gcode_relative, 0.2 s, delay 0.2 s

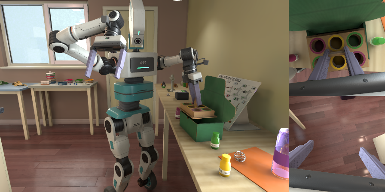R 425 -430 345, 25 -42 -87, -87 -50 0, 128. L 550 49 178, 13 25 -96, 88 -47 0, 39. Base. Camera 1063 -727 420, -76 61 -23, 63 78 0

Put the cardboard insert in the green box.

T2 G91 G1 X6.6 Y10.3 Z-10.4 A0.0 B0.0 C0.0 S36.3
